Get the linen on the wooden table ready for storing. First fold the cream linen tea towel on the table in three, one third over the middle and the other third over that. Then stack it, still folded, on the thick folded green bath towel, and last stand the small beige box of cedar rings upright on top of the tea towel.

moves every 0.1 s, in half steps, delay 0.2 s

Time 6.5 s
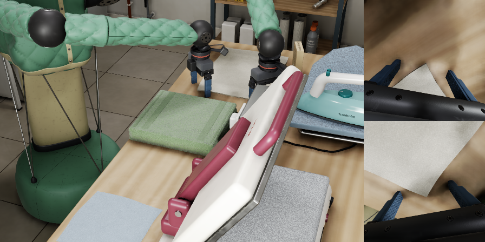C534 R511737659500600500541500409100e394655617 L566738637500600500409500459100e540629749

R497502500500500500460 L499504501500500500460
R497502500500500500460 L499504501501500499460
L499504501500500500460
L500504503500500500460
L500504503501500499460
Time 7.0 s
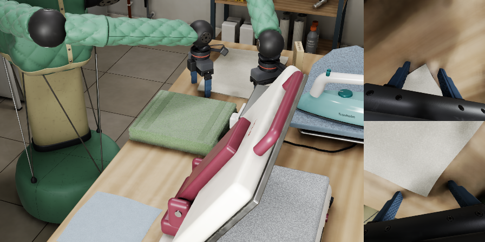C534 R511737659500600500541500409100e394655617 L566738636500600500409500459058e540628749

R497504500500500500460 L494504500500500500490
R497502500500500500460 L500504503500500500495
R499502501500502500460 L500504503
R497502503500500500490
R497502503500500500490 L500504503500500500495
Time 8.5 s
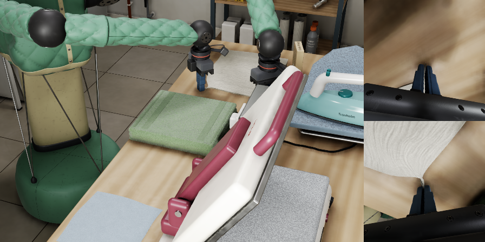C534 R511737659500600500541500409003e394655617 L566738636500600500409500459005e540629749

hold
R483496492496498501500 L487498496497500500500
R467488479492496503500 L472490486490500502500
R447476462486494506500e479464490 L449478472484502504500
R437464453482492510500e476452493 L440464464480504506500
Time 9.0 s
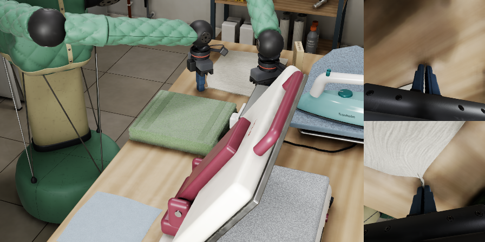C534 R510737658500600498541498409003e394655617 L565737636500600499409499459005e540628750

R433454448476490513500e479446499 L437450458475504506500
R436450448473488513500 L440446458470504507500
R444448448470488513500 L449446455469504509500
R450450443469488514500 L453448451469504509500
R454462433473490513500 L458462440473502507490
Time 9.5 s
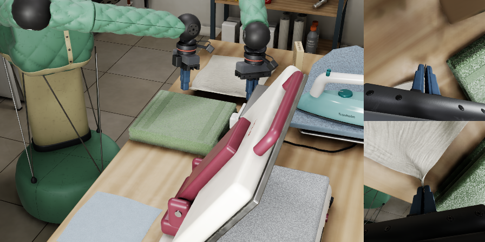C534 R495728645493597479549485414003e386640614 L550728626494598479408486463005e541628755

R457476427479492510500 L460476430479502504500
R464488431486496509500 L465486430486502503500
R468494441489498506500 L473490439487502502500
R477494458490498504500 L480490455487502502500
R481494470493498504500 L486492469490502502500
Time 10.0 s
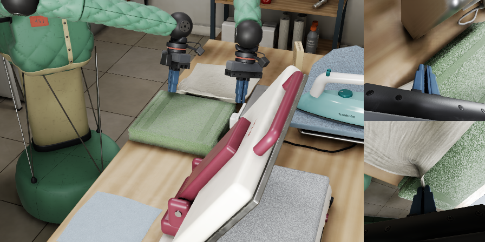C534 R486722628487591460556474422003e379629614 L541722610488592463409475468004e541630752

R489496486 L493492485
hold
L500494497
hold
hold
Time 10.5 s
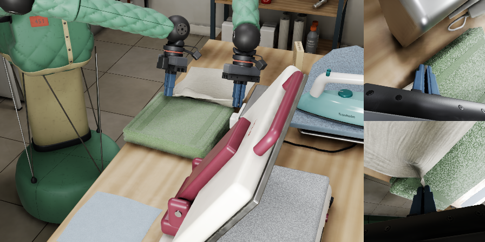C534 R483722623485589456558472423003e377627613 L538722605486590458409472470004e541630748

L500494500
R496498501
R496496501
R497492506496498501500 L499488504494502500500
R497486511490496504500 L500480511489502500500
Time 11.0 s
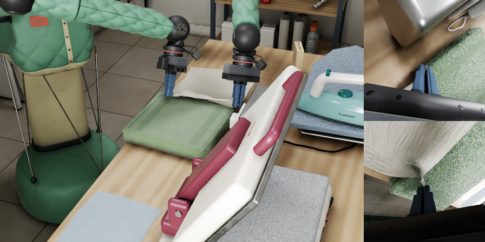C534 R483722623485589456558472423003e377627613 L538722605486590458409472470004e541630748

R499476521483494509500 L502472521482502502500
R500470528479494513500 L502464527476504504500
R502468533478494514500 L503462531475504506500
R505468535477494512500 L506462534476504504500
R507470538480494512500 L509466537477504503500
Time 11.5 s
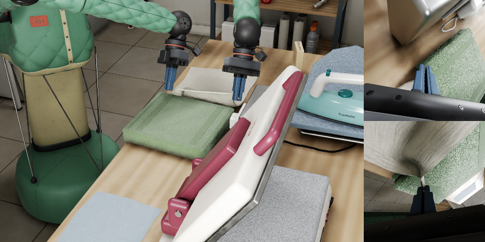C534 R483717627482582445562466430002e381622619 L538717609483583447409467477003e543634758

R509474540482496510500 L509470540482504502500
R507480535487498507500 L510476535484504502500
R505484527492498506500 L509480525489502500500
R500488514 L504486513493502501500
R496494507499500501500
